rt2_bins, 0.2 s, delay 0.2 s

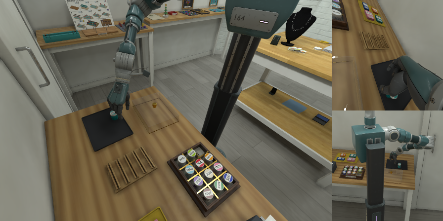R 413 -330 87, -1 0 -100, 95 32 -1, 32, tips 15 14 124, 15 79 126, 6 44 74, -10 40 66, -21 39 59. Base. Camera 735 96 586, -61 -38 -69, -56 83 4

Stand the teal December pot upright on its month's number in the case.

0 129 110 121 128 128 128 171 128 128 128 128 128 128 128 128 128 128 128 128 128 128 128 128 128 128
